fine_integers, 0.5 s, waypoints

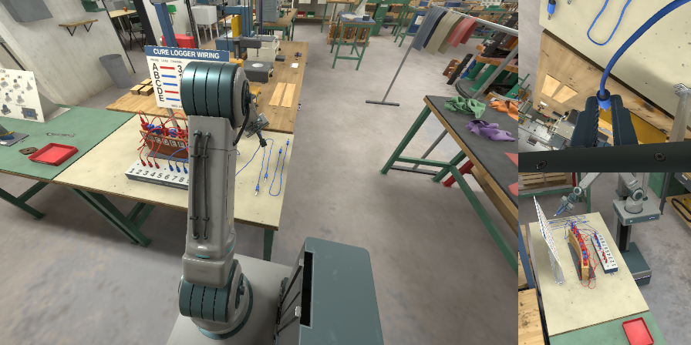R 114 -655 175, 4 -74 -67, 76 46 -46, 12. Base. Head -77 47. Camera -59 72 680, 15 -66 -73, -97 -22 0
11374,-65539,17486,10467,23508,-10148,1245,0,0,0,-13442,8209

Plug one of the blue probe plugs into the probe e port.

16563,-59250,26525,2694,26847,-12252,48,-20,-6,0,-13433,8208
